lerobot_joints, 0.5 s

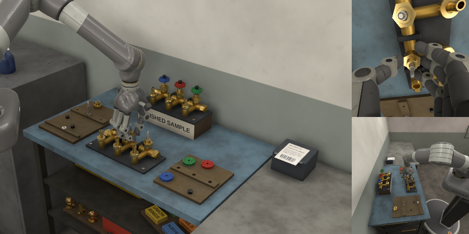R joints -68 63 -66 114 52 69 99, 527 149 71, 0 0 -100, -89 -46 0, 30, tips 0 -24 176, 30 15 175, 0 29 179, -30 14 176. Torso joints 810. Base. Camera 324 -1283 917, 22 85 -48, 97 -24 2
{"j1.pos": -68.4, "j2.pos": 62.6, "j3.pos": -66.2, "j4.pos": 114.0, "j5.pos": 52.3, "j6.pos": 69.3, "j7.pos": 99.1, "grip.pos": 20, "thumb_x.pos": 0.0, "thumb_y.pos": -24.3, "thumb_z.pos": 175.5, "index_x.pos": 30.3, "index_y.pos": 15.4, "index_z.pos": 175.5, "middle_x.pos": 0.0, "middle_y.pos": 28.9, "middle_z.pos": 179.0, "ring_x.pos": -30.3, "ring_y.pos": 13.6, "ring_z.pos": 175.6, "t1.pos": 810.0, "forward.pos": 0.0, "left.pos": 0.0, "turn_left.pos": 0.0}

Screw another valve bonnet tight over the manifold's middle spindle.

{"j1.pos": -66.2, "j2.pos": 56.4, "j3.pos": -62.5, "j4.pos": 114.4, "j5.pos": 47.6, "j6.pos": 64.0, "j7.pos": 75.3, "grip.pos": 28, "thumb_x.pos": 0.0, "thumb_y.pos": -33.3, "thumb_z.pos": 175.3, "index_x.pos": 30.3, "index_y.pos": 31.1, "index_z.pos": 177.8, "middle_x.pos": 0.0, "middle_y.pos": 32.7, "middle_z.pos": 178.3, "ring_x.pos": -30.3, "ring_y.pos": 30.9, "ring_z.pos": 177.9, "t1.pos": 809.3, "forward.pos": -0.1, "left.pos": 0.0, "turn_left.pos": 0.0}
